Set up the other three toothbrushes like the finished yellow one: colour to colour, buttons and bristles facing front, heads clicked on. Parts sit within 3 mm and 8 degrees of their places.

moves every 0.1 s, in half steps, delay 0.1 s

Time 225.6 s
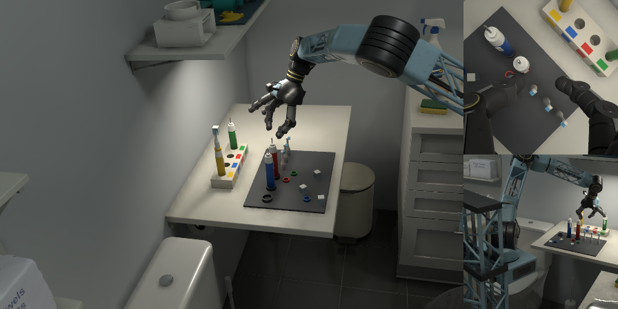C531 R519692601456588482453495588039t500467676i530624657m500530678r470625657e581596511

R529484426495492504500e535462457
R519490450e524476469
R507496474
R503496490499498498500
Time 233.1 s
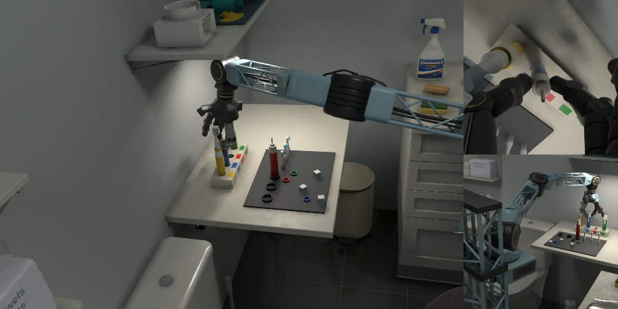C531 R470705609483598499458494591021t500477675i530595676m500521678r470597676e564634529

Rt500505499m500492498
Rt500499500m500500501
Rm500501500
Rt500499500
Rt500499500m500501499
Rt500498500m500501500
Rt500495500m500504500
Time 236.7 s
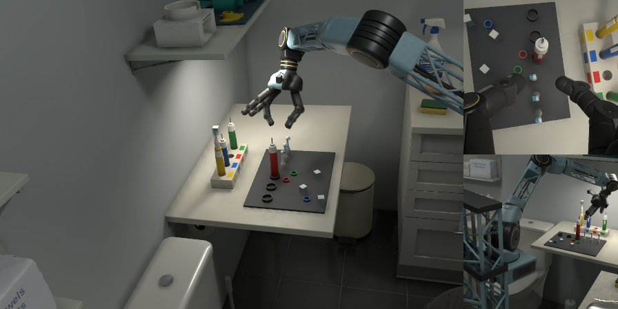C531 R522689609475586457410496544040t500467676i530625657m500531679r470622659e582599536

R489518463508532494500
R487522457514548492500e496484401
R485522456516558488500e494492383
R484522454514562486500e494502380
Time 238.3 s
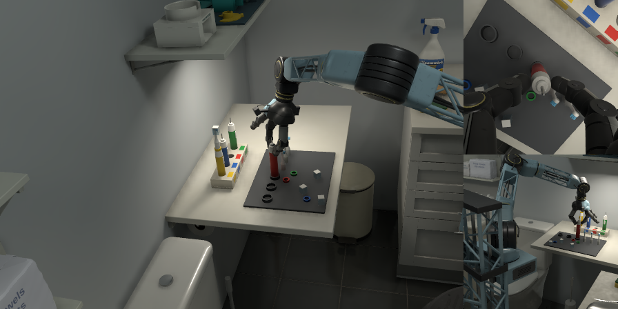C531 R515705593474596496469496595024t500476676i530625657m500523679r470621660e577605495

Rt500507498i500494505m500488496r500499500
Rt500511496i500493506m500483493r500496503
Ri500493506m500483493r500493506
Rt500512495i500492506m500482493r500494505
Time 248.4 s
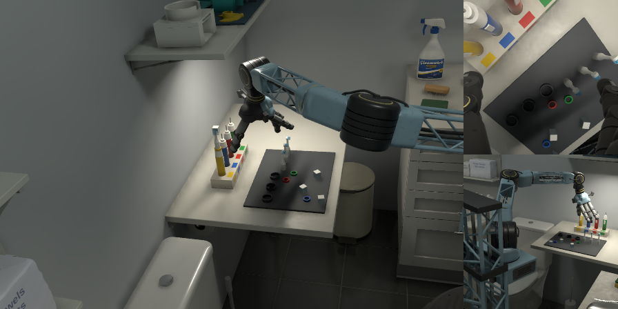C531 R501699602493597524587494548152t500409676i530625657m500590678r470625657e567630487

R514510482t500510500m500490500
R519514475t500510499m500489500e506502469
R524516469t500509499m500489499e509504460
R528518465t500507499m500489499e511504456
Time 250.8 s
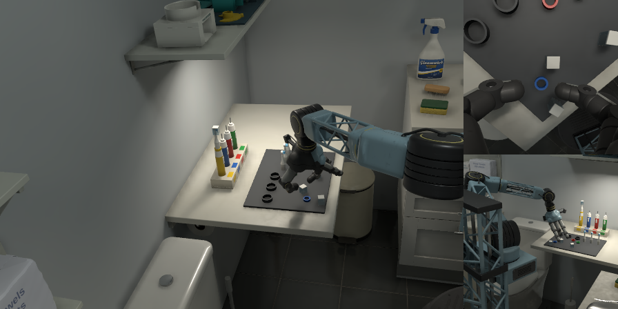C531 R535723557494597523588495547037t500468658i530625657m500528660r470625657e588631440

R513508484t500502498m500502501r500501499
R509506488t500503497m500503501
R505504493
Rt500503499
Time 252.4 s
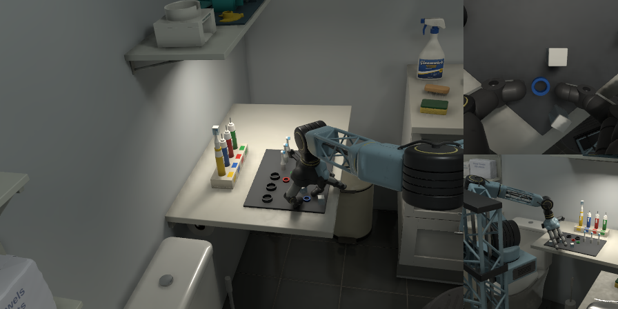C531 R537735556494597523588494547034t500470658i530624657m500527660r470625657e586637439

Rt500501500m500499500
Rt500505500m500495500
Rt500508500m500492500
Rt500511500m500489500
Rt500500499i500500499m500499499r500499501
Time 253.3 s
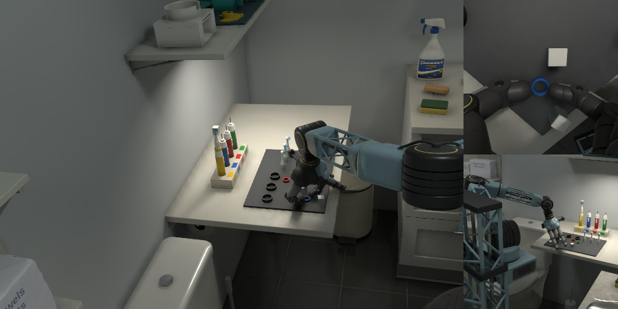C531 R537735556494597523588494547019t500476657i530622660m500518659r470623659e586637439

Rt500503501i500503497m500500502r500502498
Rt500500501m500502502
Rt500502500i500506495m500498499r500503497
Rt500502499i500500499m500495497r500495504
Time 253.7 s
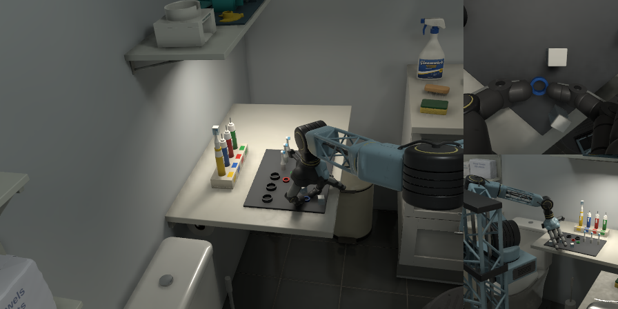C531 R537735556494597523588494547017t500477658i530620661m500517660r470623658e586637439

Rt500501499i500496503m500498498r500493506
Rt500502499m500498499r500492506
Ri500492506r500493505
hold
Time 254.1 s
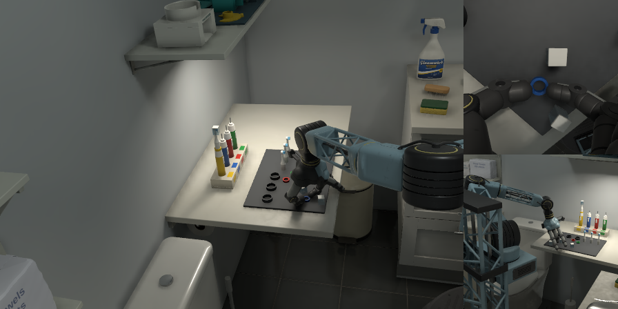C531 R537735556494597523588494547016t500478657i530617663m500517659r470616664e586637439

R500498500r500496503
R496482501
R488462504500498500500e504484502
R471440515500484500500e498472517
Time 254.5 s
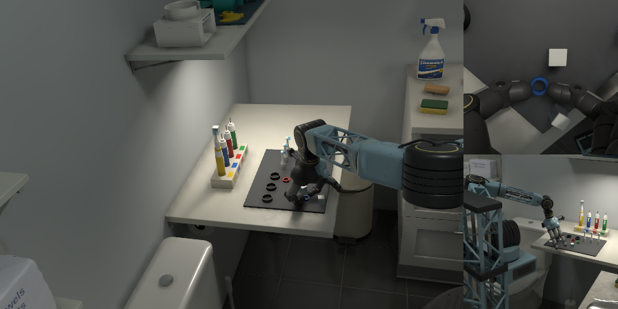C531 R537733556494597523588494547016t500478657i530611667m500517659r470611667e586636439

R452430530500470500500e489460537
R436428548500456500500i500498501m500497499r500499501e477450561
R428432557500448500500t500502499i500497502m500496499r500497501e473446575
R427438560500442500500t500503499i500496502r500497502e472448584
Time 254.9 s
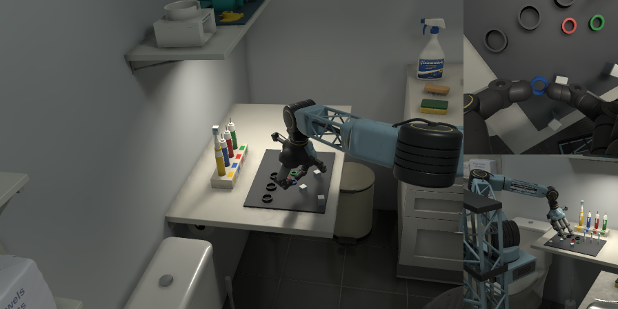C531 R526719563489597521574494567016t500478657i530610668m500517659r470611668e584629446

R429440561500440500500i500494503m500495498r500496502e474450589
R430442563500440500500i500493504r500493504e475454594
R428444564500440503500t500504499i500492504r500492504e477458600
R428448564500440503500i500493504m500494497r500492504e478464604
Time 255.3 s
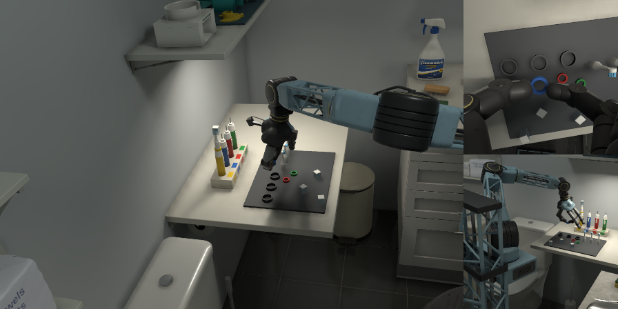C531 R510707576483597515539493592016t500478658i530604672m500517660r470605671e579619465

R428448564500440503500i500493503r500493504e479472609
R428450567498440501500e478480614
R426452571498440501500e479492621
R426462574500444503500t500504498i500498501r500497501e479504626
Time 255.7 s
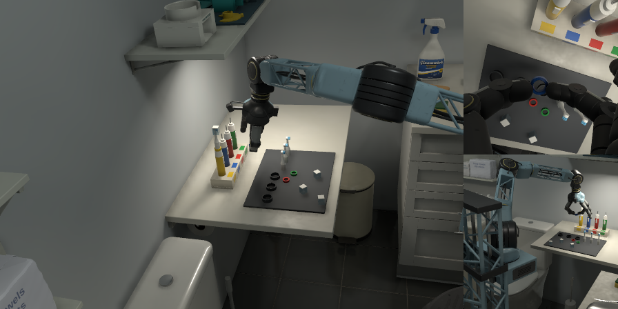C531 R495696589478597505496494600015t500478658i530596675m500517660r470597676e574613487

R427474573500450503500e479518626
R431490570500460503500e480532623
R434502568498470501500e483544620
R448508556498482501500e490542600
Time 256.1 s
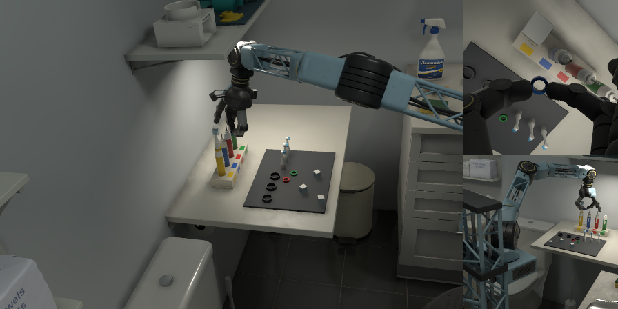C531 R480691604478597498463494593015t500478658i530595676m500517660r470594676e569617513

R464506541e496530569
R483502521e498516530
hold
R499502498
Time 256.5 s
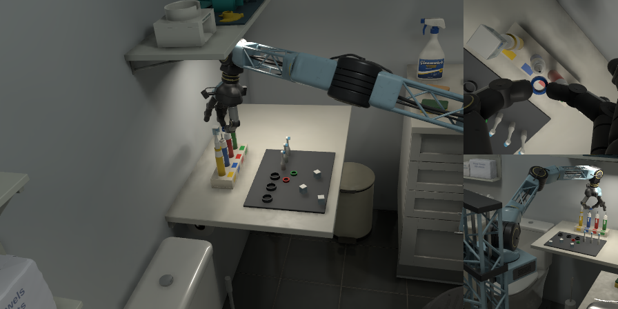C531 R474692612478597496458494591015t500478658i530595676m500517660r470594676e567624530

hold
hold
R489502496
R478506492
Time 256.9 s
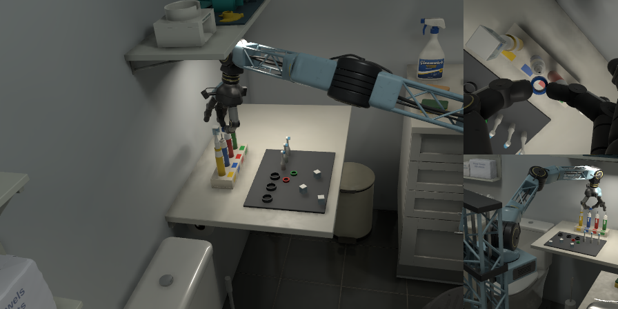C531 R473692611477597496459494591015t500478658i530595676m500517660r470594676e567624529

R480516491
R489526496
R496526498
R498524501
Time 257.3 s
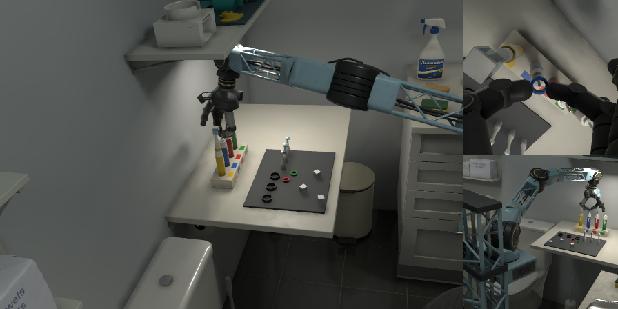C531 R470696610477597496459494591015t500478658i530595676m500517660r470594676e566627530

R500516500
hold
hold
hold
hold
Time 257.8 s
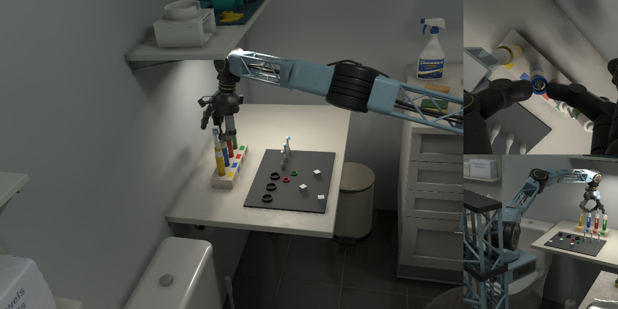C531 R470699610477597496459494591015t500478658i530595676m500517660r470594676e566628530

R500502500
R500504500
R500508500
R503510500
R502512499
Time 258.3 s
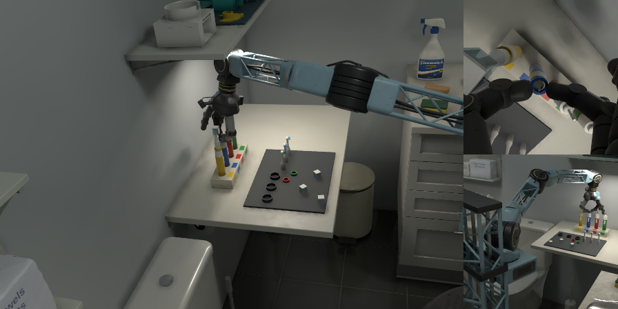C531 R470700610477597496459494591015t500478658i530595676m500517660r470594676e566628530

R500510500
R500510500
R500508500
R500498500
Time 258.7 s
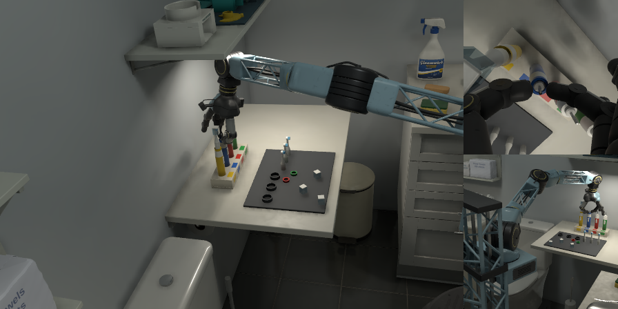C531 R470702610477597496459494591016t500478658i530595676m500517660r470594676e566629530

hold
hold
hold
hold
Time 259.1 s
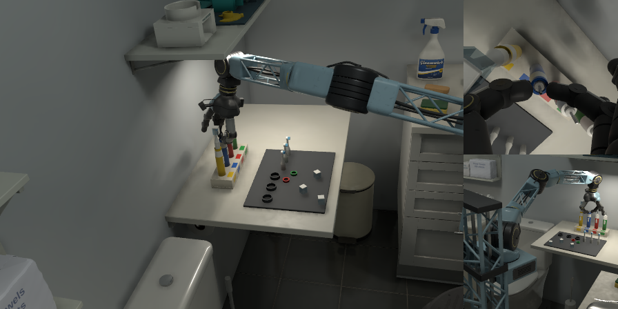C531 R470701610477597496459494591015t500478658i530595676m500517660r470594676e566628530

hold
Rt500503499m500496499
Rt500501500m500499500
Rt500499500m500501500
hold
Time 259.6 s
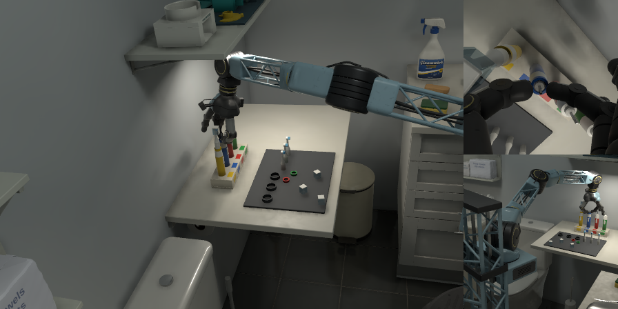C531 R470701610477597496459494591015t500478658i530595676m500517660r470594676e566628530

Rt500498500m500502500
Rt500496500i500511494m500505500r500511494
Rt500495500i500520489m500507500r500517491
Rt500497500i500518490r500517491
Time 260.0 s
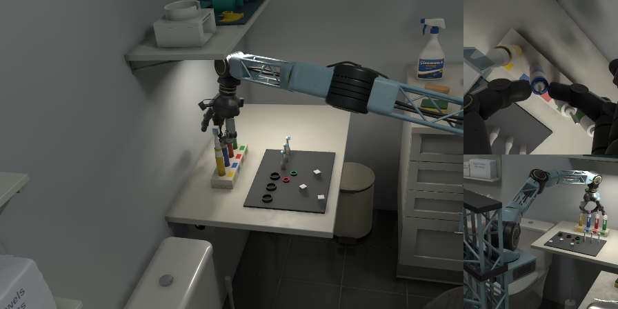C531 R470701610477597496459494591021t500476658i530599674m500520660r470599674e566628530

Rt500498500i500515490r500516490
Ri500512491r500514489
Ri500510492r500511491
Rr500508494
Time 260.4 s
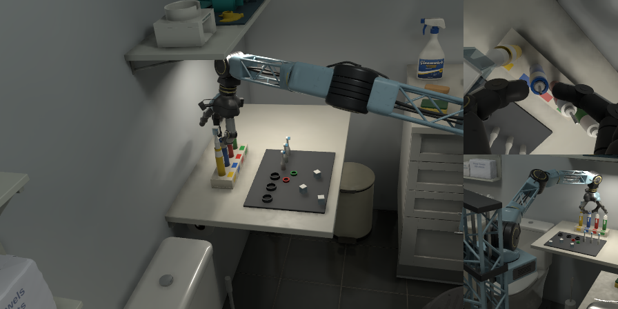C531 R470701610477597496459494591028t500473658i530619661m500525660r470619662e566628530

Ri500504497
hold
hold
R516480500t500498500m500502500
R528460500t500497500m500503500
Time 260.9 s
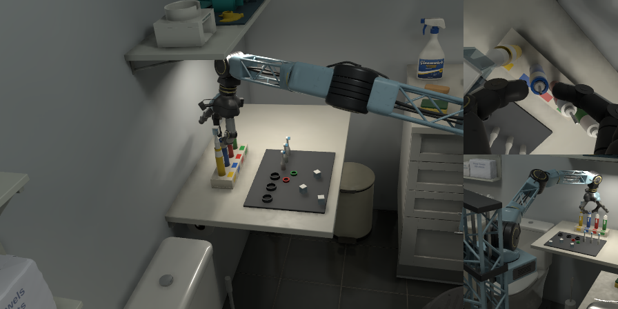C531 R470701610477597496459494591028t500473658i530625657m500525660r470624657e566628530

R535448490500502503500
R534458476500506503500
R543472464498514504500e514454428
R556484458498520507500e519450411
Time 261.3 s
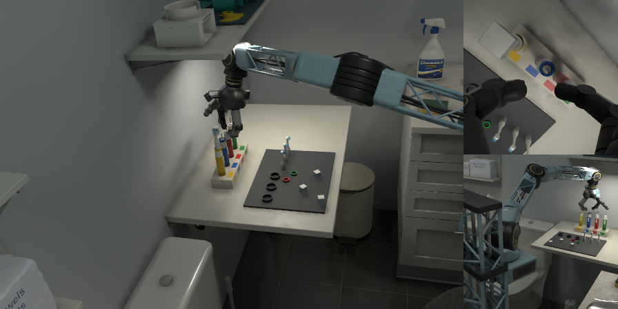C531 R476693608475597496460494592033t500470658i530625657m500527660r470624657e568619523

R570504463497524510500e525448409
R579520468499528511500e529450414
R585534476499532511500e530458418
R591542477500536513500e529464421
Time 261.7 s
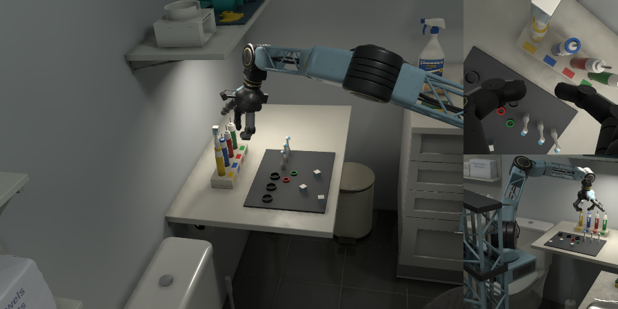C531 R490693600468595499477493597034t500470658i530625657m500528660r470624657e573609505

R595550476500538513500e532468424
R600558475501540514500e531474427
R604564477502540516500e528480432
R599570478504538515500e521492440
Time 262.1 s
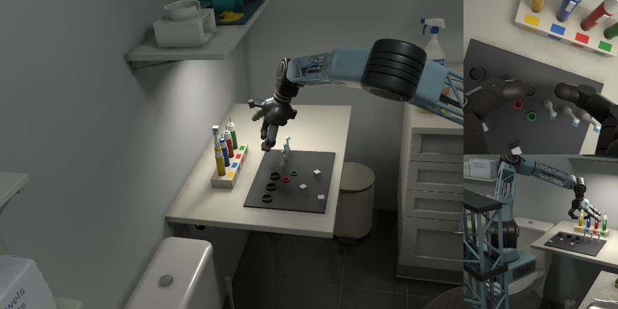C531 R509703595459591509505492600034t500470658i530625657m500528660r470624657e580601489

R589576481504534512500e510506451
R570576488503526508500e497520467
R553566496502516506500e486528483
R536548507501508502500
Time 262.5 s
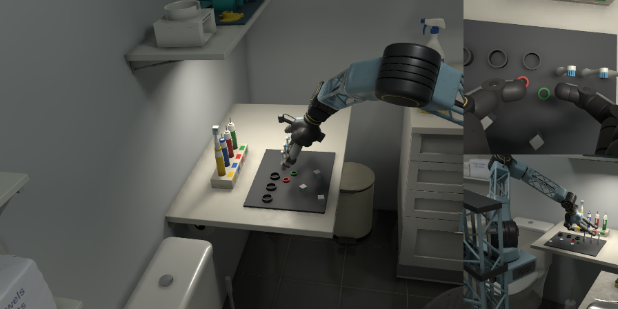C531 R527718592454586522529491595034t500470658i530625657m500528660r470624657e583601479

R524528514
R511512511
hold
hold
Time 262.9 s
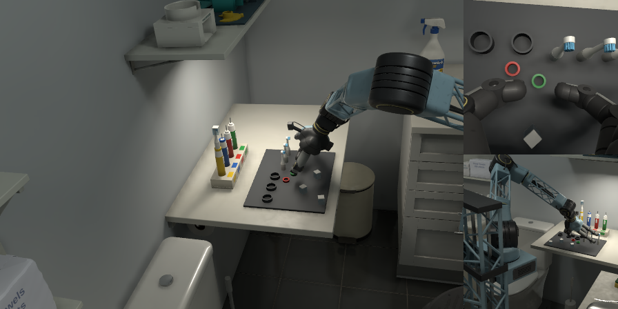C531 R533725594454585524533491594034t500470658i530625657m500528660r470624657e580605480

hold
R495504494
R490512490
R490528500
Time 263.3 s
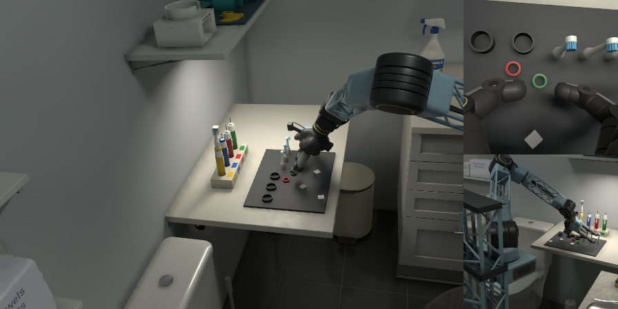C531 R533726593454585524533491594034t500470658i530625657m500528660r470624657e580605480

R493542513e474538513
R497544515e474540513
R499536506e481532508
R502520499
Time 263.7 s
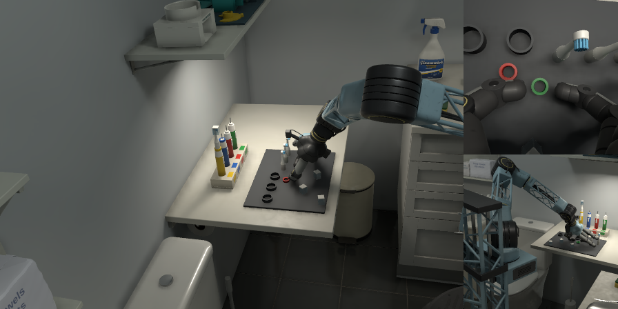C531 R531734595454585524533491594034t500470658i530625657m500528660r470624657e576611482

hold
hold
Rt500503501m500498500
Rt500506501m500494500
R501502502t500510500m500491500
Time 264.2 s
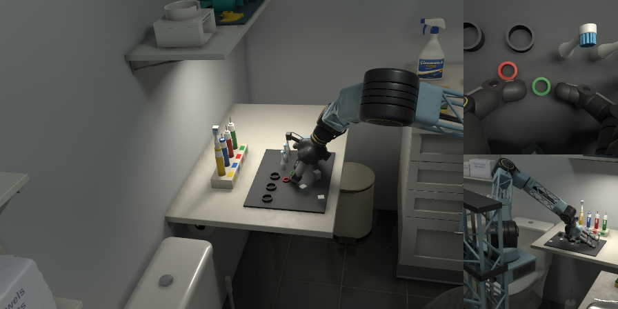C531 R531735594454585524533491594032t500471658i530625657m500527660r470624657e575613482

Rt500511500m500489500
Rt500500499m500498498r500499501
Rt500501499i500496504m500496497r500495504
Ri500493506m500495496r500493506
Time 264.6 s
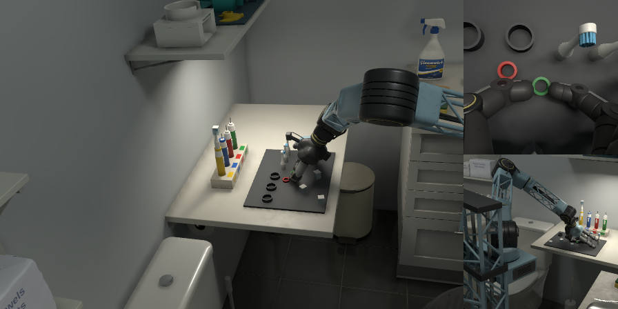C531 R531735595454585524533491594017t500479658i530625657m500519660r470624658e575613482

R500500500t500502499i500492507m500496499r500493506
Ri500490508r500492506
Ri500493505r500492506
Rt500503499i500493505m500495499r500492506
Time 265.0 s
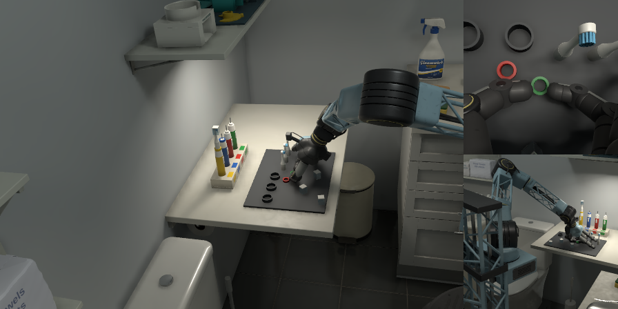C531 R531735595454585525533491594016t500478657i530614666m500518659r470619662e575614482

R500498500t500504499m500495498r500492506
R503482498i500496503
R509460498r500492506
R516438500498498501500i500498501r500492505e527452502
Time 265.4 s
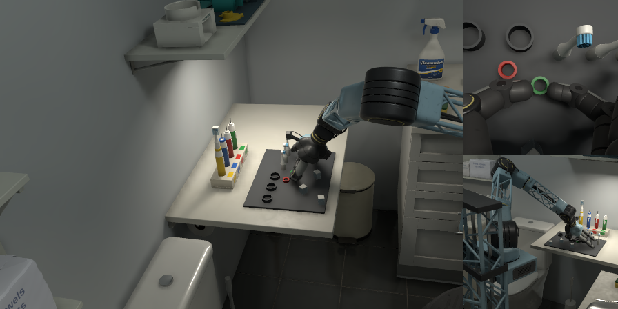C531 R532733594454585525533490594016t500479658i530608670m500518660r470613666e575612481

R517428505498494501500t500503499i500501499m500496499r500492505e531448504
R506426513500490500500i500505497m500497499r500496502e528450513
R491426525500488500500i500503498m500496498r500497502e521456524
R466430544500486500500t500502499i500501499r500498501e508470542
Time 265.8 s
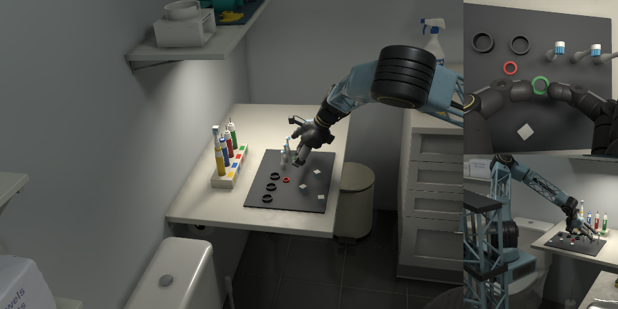C531 R534718596452585522528491596016t500479658i530609669m500518660r470606671e581602482

R445434559500484500500i500502499m500497498r500501499e496486559
R427444573500482500500r500503498e483504572
R420450576500480500500r500504497e475516581
R414460578500480500500i500503497r500504498e471524586
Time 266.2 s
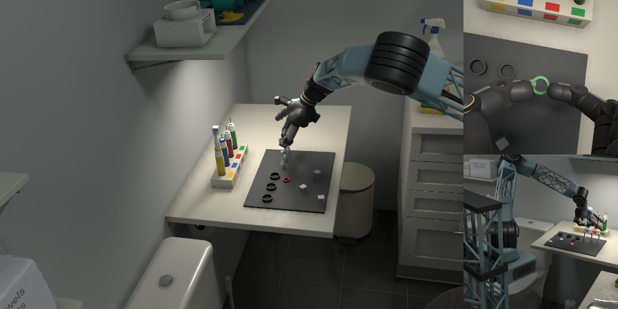C531 R522705608450585516516491598016t500479658i530612668m500518660r470606670e581599493

R410464579498480501500i500504497r500502499e471532592
R408466580500482503500i500502499m500496498r500499500e473538595
R410468579500484503500t500503499i500496503m500495498r500496502e477540597
R413470574501486502500t500503498i500496503r500495503e481542592
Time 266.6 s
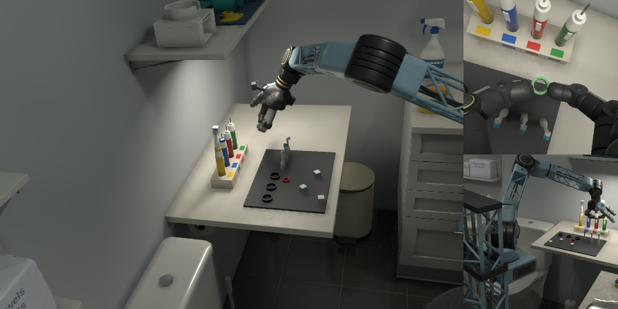C531 R503698625449586509503491600016t500479658i530616665m500518660r470608669e575605512

R421472568501490502500t500504498i500497502m500494497r500493504e486540585
R436478551501494504500i500499500r500492504e491534566
R456486535501496504500r500493504
R475492517r500494503
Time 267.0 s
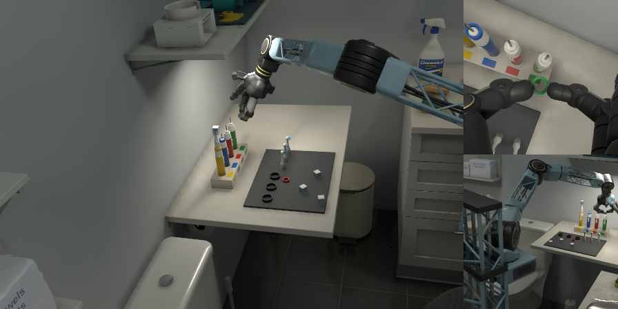C531 R488692637449586505496491600016t500479658i530606671m500518660r470600674e572614529

Rm500495498r500497502
Rt500502499i500507495m500496499r500502499
R502500499i500510493m500497499r500507496
R498500501i500512492r500510495
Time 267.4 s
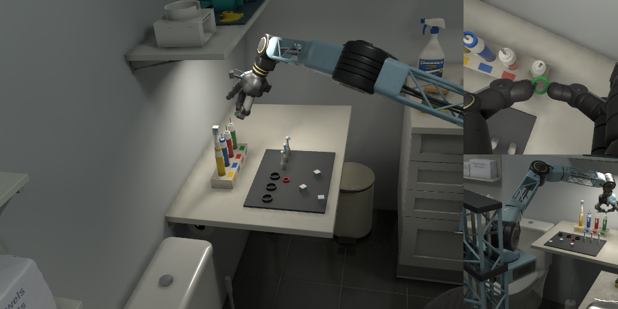C531 R486692638448585505495491599016t500479658i530603673m500518660r470598675e571615532

R487500500r500509495
R474500500
R466504499i500505496r500504497
R464508500
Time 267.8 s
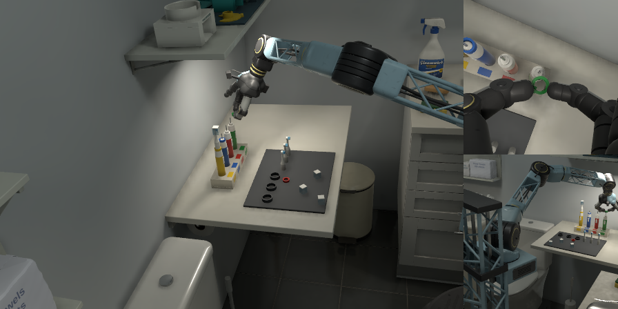C531 R482692639448585505495491599016t500479658i530614666m500518660r470607670e571616533

R477518500
R491526502
R498526501e493516498
R500522500
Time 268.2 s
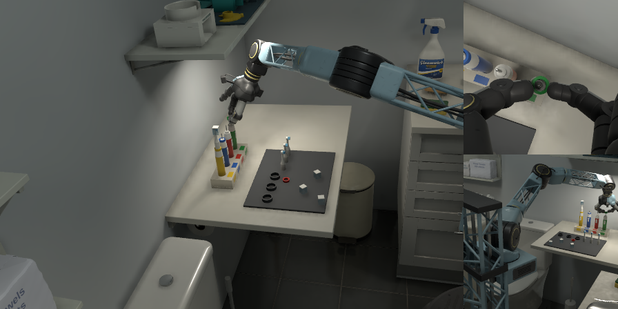C531 R478696639448585505495491599016t500479658i530612667m500518660r470609668e570620535

hold
hold
hold
hold
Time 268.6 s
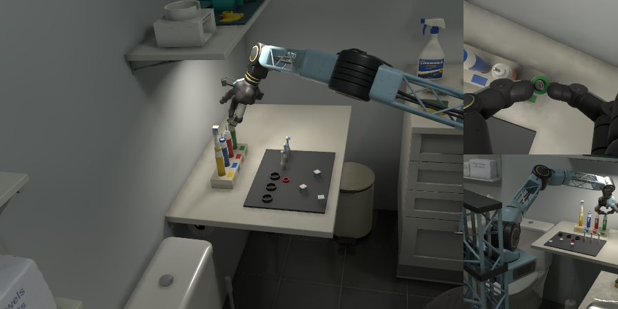C531 R478698639448585506495491599016t500479658i530612667m500518660r470610668e569622535

R500502500
hold
R501504502
R501506502
R500510500
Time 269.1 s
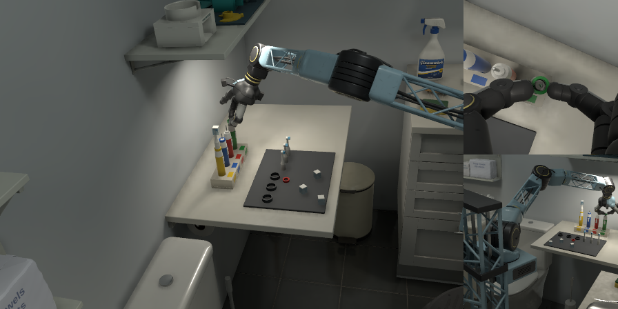C531 R478699639448585506495491599016t500479658i530612667m500518660r470610668e569622535

R500510500
R502510499
R501510502
R500510500
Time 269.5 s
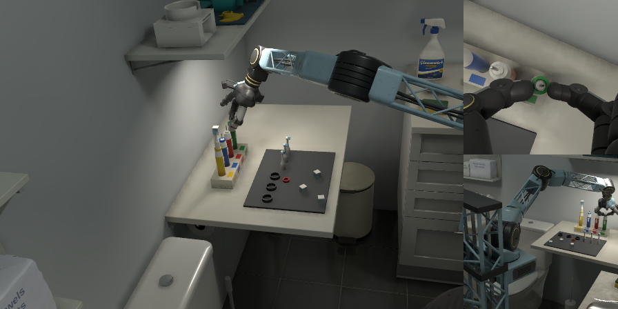C531 R478701639448585505495491599016t500479658i530612667m500518660r470610668e569622535

hold
R500498500
hold
hold
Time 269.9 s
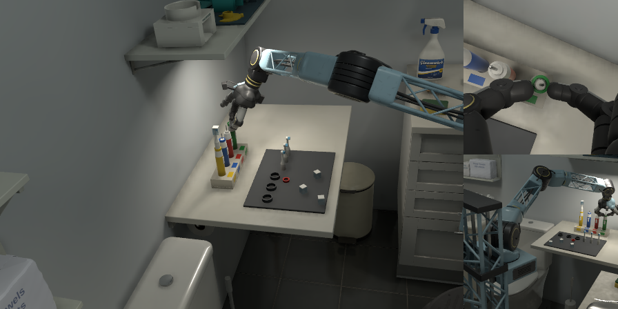C531 R478702639448585506495491599016t500479658i530612667m500518660r470610668e569623535

hold
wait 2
Rt500501500i500503498
Rt500501500i500501499m500499500
Rt500499500i500501500m500501500
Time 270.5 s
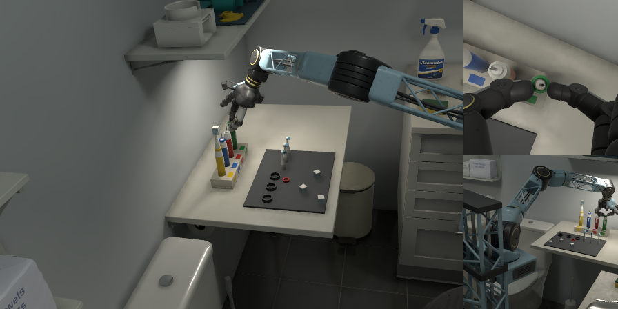C531 R478702639448585506495491599016t500479658i530613667m500518660r470610668e569623535

hold
Rt500498500i500501499m500502500
Rt500497500i500503498m500503500r500503498
Rt500495500i500507495m500506500r500509494
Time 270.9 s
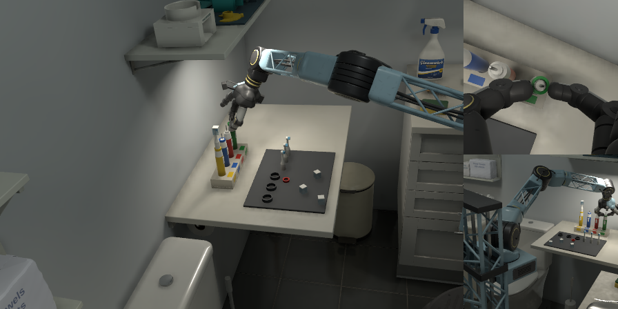C531 R478702639448585506495491599018t500478658i530612667m500519660r470610668e569623535

Ri500509493r500511492
Ri500508493r500510492
Ri500506495r500507494
Ri500504496r500505496
